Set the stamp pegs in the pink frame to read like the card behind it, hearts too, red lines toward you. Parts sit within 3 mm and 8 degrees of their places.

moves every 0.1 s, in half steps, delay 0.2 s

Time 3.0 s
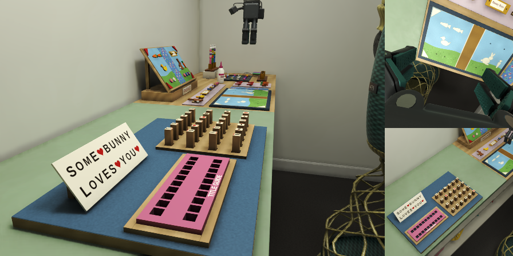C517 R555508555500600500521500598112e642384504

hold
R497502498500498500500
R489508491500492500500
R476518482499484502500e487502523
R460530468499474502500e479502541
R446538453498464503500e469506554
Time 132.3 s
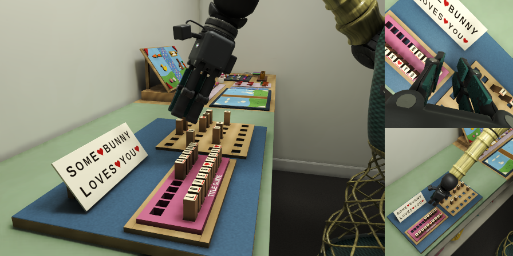C517 R496535394458591494495504600026e566417488

R516504581503594499500e535482455
R517506579503594499500e525490464
R520508578502594497500e514498471
R521512576502594497500e504504477
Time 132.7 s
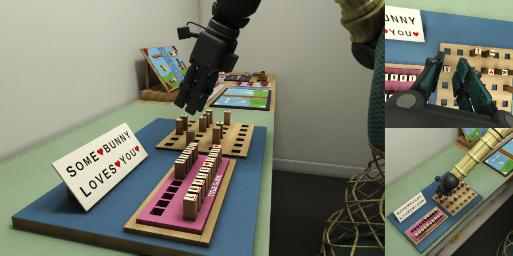C517 R499535412465591523560503580026e574412480

R520514574504592498500e497508485
R521516572504590498500e491512492
R521520565502584497500e487514499
R517524556502574497500e482514504
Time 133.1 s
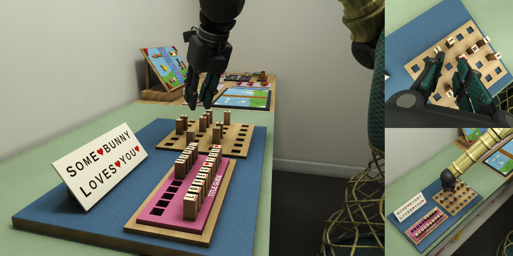C517 R504537429489591540597502523026e575413477

R512524539502552497500
R509522521501530498500
R505514507501514498500
R502504501
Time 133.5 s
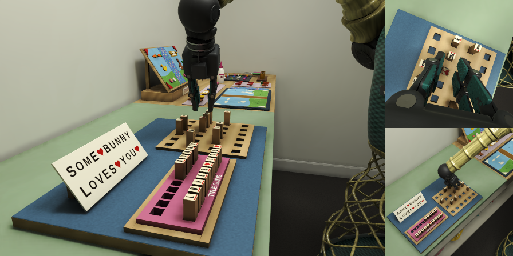C517 R507542440510591541597500476026e572415478

hold
hold
R500512500
R498526499
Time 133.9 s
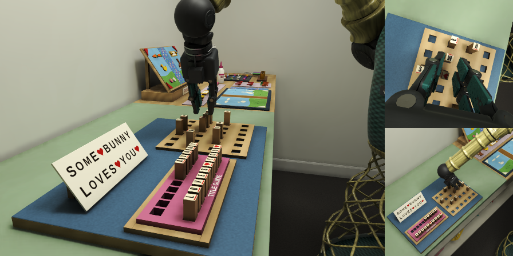C517 R507543440512590541596499472026e571416478

R498528499
R498520499
R500508500
hold
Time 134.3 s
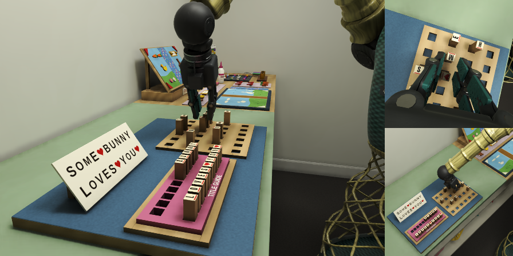C517 R507548440512590541596499473026e570418476

hold
R500500500500500500482
hold
hold
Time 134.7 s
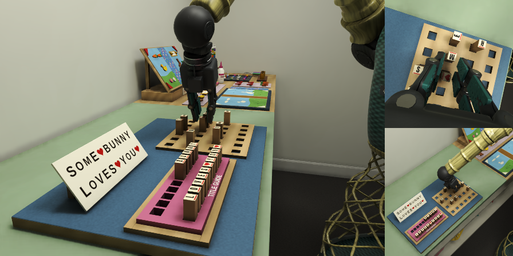C517 R507549440512590541596499473025e569418476

hold
R501488498500498500500e502494508
R502466497500496500500e511484513
R497444485500482500500e522476510
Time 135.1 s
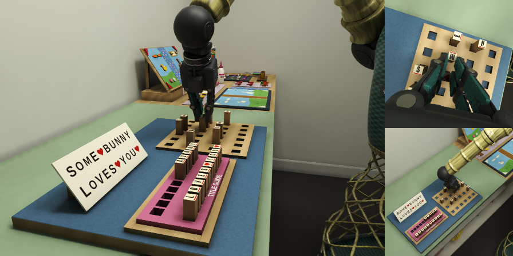C517 R507549440512590541596499473015e570418476

R491434463500458500500e527476501
R485440445500436500500e525480496
R481454432500424500500e518484496
R481466427500418500500e510490499
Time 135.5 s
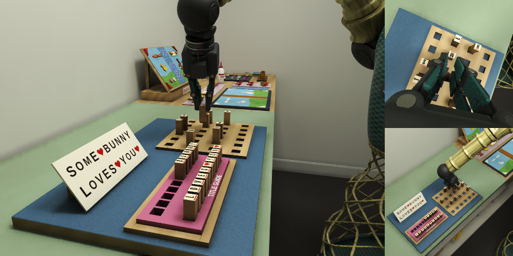C517 R505537435503590542600499495015e575413477

R480474426500416500500e506494506
R481480425498414499500e500498512
R480486422497414501500e492500518
R481490420497414501500e483504525
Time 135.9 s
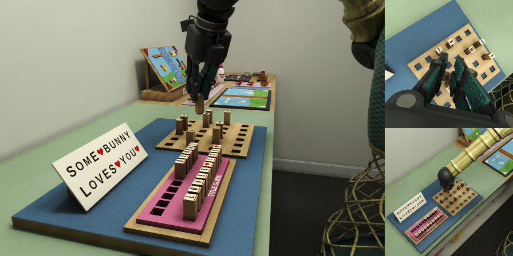C517 R501530419478590537584498554015e576412478

R484492419498412499500e475512532
R486494419498412499500e467520539
R485496420496414500500e457528543
R486500419496414500500e448538544
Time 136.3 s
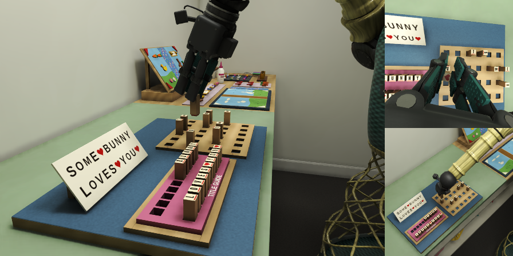C517 R497527402461591516534498594015e571415483

R486502419496412500500e438552545
R489506418497412498500e430568546
R491508419497412498500e423584542
R491510423496414500500e423594534
